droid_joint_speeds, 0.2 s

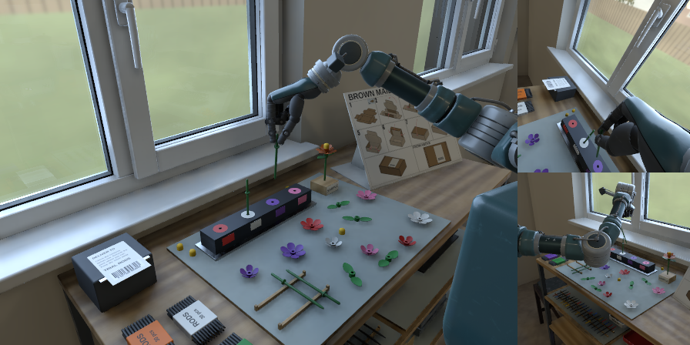R joints 80 31 -55 83 89 -71 2, 620 5 1057, -5 27 -96, 65 74 17, 0, tips 15 39 125, 16 55 126, 6 43 68, -10 41 60, -21 40 55. Torso joints 618. Base. Camera -43 375 1329, 82 -40 -42, -45 -89 -3

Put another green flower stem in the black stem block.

[0.06, -0.28, 0.04, -0.98, 0.19, -0.16, -0.12, 1.00, 0.000, 0.000, 0.000, 0.000, 0.000, 0.000, 0.000, 0.000, 0.000, 0.000, 0.000, 0.000, 0.000, 0.000, 0.000, 0.000, 0.000, 0.000, 0.00]
